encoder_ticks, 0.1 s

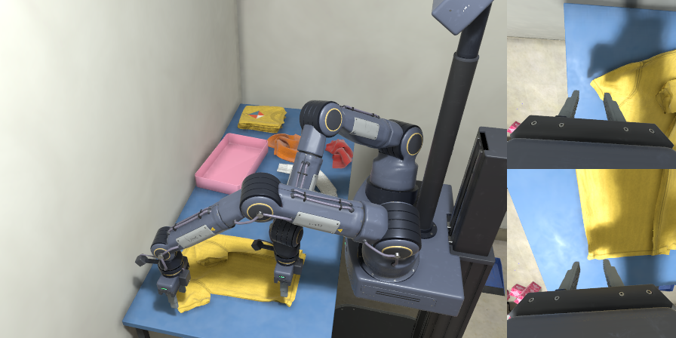R joints -48 75 7 83 -30 42 77, 329 202 89, 0 0 -100, 0 -100 0, 43. L joints 6 68 -15 54 -7 55 -8, 626 310 81, -1 -1 -100, 0 -100 1, 46. Torso joints 592. Base. Camera 163 1032 1159, 23 -76 -60, -96 -27 -3
1504,2907,2132,2992,1705,2525,2923,43,2121,2826,1880,2660,1968,2671,1962,46,592,0,0,2048

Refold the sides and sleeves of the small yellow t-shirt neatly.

1496,2925,2138,2969,1703,2530,2932,43,2121,2837,1881,2648,1969,2671,1964,46,592,0,0,2048
